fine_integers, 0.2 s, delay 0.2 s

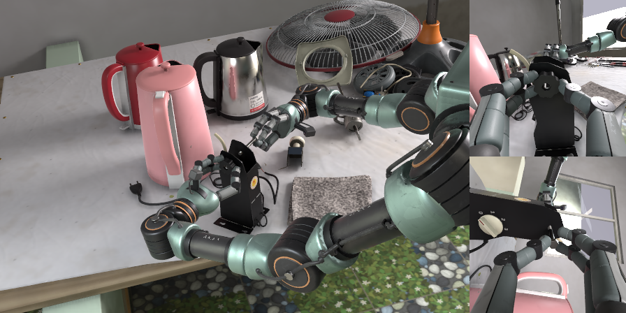R 593 -113 177, 9 99 7, -23 -4 97, 6, tips 0 -4 143, 12 22 147, -12 17 146. L 600 14 184, -2 -100 3, -98 1 -18, 24, tips 0 21 145, 12 -21 146, -12 -20 146. Camera -48 902 1004, 47 -66 -58, -85 -52 -9
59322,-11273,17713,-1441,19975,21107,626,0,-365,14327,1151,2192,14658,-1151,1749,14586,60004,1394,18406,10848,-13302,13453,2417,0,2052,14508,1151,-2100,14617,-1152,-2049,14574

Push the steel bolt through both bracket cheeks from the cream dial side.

58921,-10674,18180,5560,22644,23612,0,0,1184,13484,1151,2226,14667,-1152,-772,13448,59972,1125,18460,10835,-13313,13452,955,0,-820,13205,1151,381,13632,-1152,232,13688
